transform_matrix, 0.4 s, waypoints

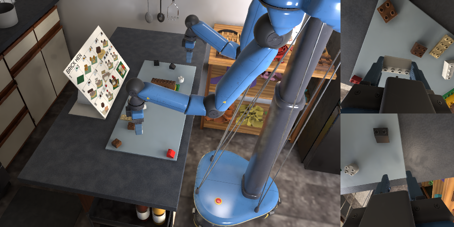R 383 -324 987, 0 0 -100, 0 -100 0, 41. L 532 248 982, 1 0 -100, 34 -94 0, 62. Base. Camera 251 1058 1910, 12 -70 -71, -98 -19 2
right matrix: 1.000 0.000 -0.001 0.383 0.000 -1.000 -0.005 -0.324 -0.001 0.005 -1.000 0.987; gripper: 0.041
left matrix: 0.941 0.339 0.006 0.532 0.339 -0.941 0.002 0.248 0.007 0.000 -1.000 0.982; gripper: 0.062
base: 0.000 0.000 0.000

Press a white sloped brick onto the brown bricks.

right matrix: 1.000 0.000 0.000 0.383 0.000 -1.000 -0.004 -0.324 0.000 0.004 -1.000 0.987
left matrix: 0.714 0.700 -0.002 0.516 0.700 -0.714 0.002 0.141 0.000 -0.003 -1.000 0.999; gripper: 0.053
